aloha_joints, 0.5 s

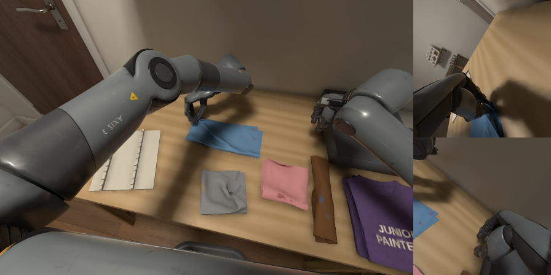R joints 14 64 -20 128 41 -81 52, 528 -276 133, -8 0 -100, 99 -8 -8, 16, tips 17 31 124, 25 63 125, 6 63 125, -14 63 121. L joints 90 7 -122 42 115 -101 131, 591 119 29, -38 2 -93, 7 -100 -6, 0, tips 17 -38 124, 24 -52 125, 6 -49 125, -13 -50 121. Torso joints 596. Base. Head 8 55. Camera 122 10 580, 57 8 -82, 14 -99 0
[1.579, 0.119, -2.132, 0.725, 2.009, -1.757, 2.292, 0.00, 0.017, -0.038, 0.124, 0.024, -0.052, 0.125, 0.006, -0.049, 0.125, -0.013, -0.050, 0.121, 0.249, 1.109, -0.355, 2.229, 0.721, -1.414, 0.901, 0.17, 0.017, 0.031, 0.124, 0.025, 0.063, 0.125, 0.006, 0.063, 0.125, -0.014, 0.063, 0.121, 0.596, 0.000, 0.000, 0.000, 0.139, 0.961]

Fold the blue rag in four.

[1.577, 0.117, -2.132, 0.721, 2.008, -1.758, 2.290, 0.29, 0.016, -0.024, 0.123, 0.026, -0.069, 0.124, 0.006, -0.069, 0.124, -0.015, -0.068, 0.121, 0.250, 1.109, -0.355, 2.229, 0.721, -1.414, 0.901, 0.17, 0.017, 0.031, 0.124, 0.025, 0.063, 0.125, 0.006, 0.063, 0.125, -0.014, 0.063, 0.121, 0.596, 0.000, 0.000, 0.000, 0.139, 0.961]
